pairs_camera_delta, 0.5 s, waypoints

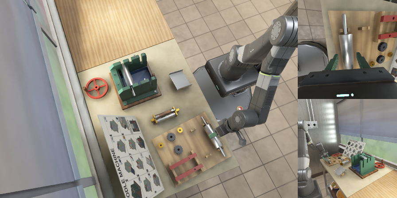R 349 180 1066, -25 43 87, -86 32 -41, 58. Base. Camera 1144, -3 -31 -95

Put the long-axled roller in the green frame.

position x=-6 y=+15 z=+24 rotation rx=-0.4 ry=-0.2 rz=+0.1
